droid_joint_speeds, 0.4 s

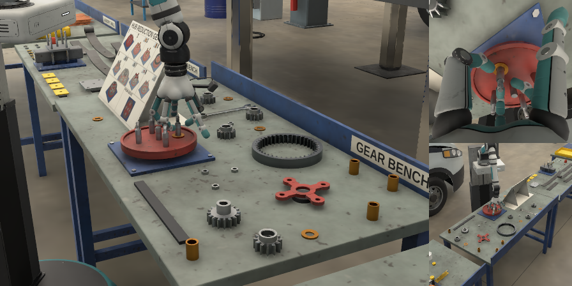R joints 2 50 111 -1 19 141, 524 -16 66, 0 0 -100, -80 -61 0, 41, tips 0 -29 133, 104 -33 137, 16 23 132, -17 23 132, -104 -34 137. Torso joints 864. Base. Camera 870 -1411 584, -16 92 -37, 99 17 -2

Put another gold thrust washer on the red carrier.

[-0.06, -0.36, 0.06, 0.02, 0.32, -0.18, 0.73, 0.000, 0.000, 0.000, 0.005, -0.001, -0.004, 0.000, 0.000, 0.000, 0.000, 0.000, 0.000, -0.005, -0.001, -0.004, 0.000, 0.000, 0.000, 0.000]
